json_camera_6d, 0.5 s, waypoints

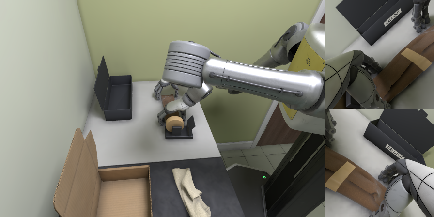R 27 -67 1081, 0 76 65, -99 7 -8, 88, tips 10 -1 134, 25 103 136, 6 103 136, -12 103 131. L 50 60 933, 0 76 65, 100 4 -5, 83, tips 11 -4 135, 25 -102 136, 6 -105 135, -11 -103 131. Base. Camera 1464, 1 -76 -65
{"right": {"position": [0.027, -0.067, 1.081], "rotation": [0.101, 0.645, -0.757, -0.995, 0.067, -0.076], "gripper": 0.088, "thumb": [0.010, -0.001, 0.134], "index": [0.025, 0.103, 0.136], "middle": [0.006, 0.103, 0.136], "ring": [-0.012, 0.103, 0.131]}, "left": {"position": [0.050, 0.060, 0.933], "rotation": [0.059, -0.644, 0.762, 0.998, 0.039, -0.045], "gripper": 0.083, "thumb": [0.011, -0.004, 0.135], "index": [0.025, -0.102, 0.136], "middle": [0.006, -0.105, 0.135], "ring": [-0.011, -0.103, 0.131]}, "base": [0.000, 0.000, 0.000]}

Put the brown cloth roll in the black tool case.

{"right": {"position": [0.027, -0.067, 1.082], "rotation": [0.101, 0.645, -0.758, -0.995, 0.069, -0.074], "gripper": 0.077, "thumb": [0.011, 0.006, 0.134], "index": [0.025, 0.098, 0.136], "middle": [0.006, 0.098, 0.136], "ring": [-0.012, 0.096, 0.131]}, "left": {"position": [0.050, 0.061, 0.933], "rotation": [0.059, -0.645, 0.762, 0.998, 0.034, -0.048], "gripper": 0.074, "thumb": [0.011, -0.007, 0.134], "index": [0.025, -0.098, 0.135], "middle": [0.007, -0.097, 0.135], "ring": [-0.011, -0.096, 0.131]}, "base": [0.000, 0.000, 0.000]}
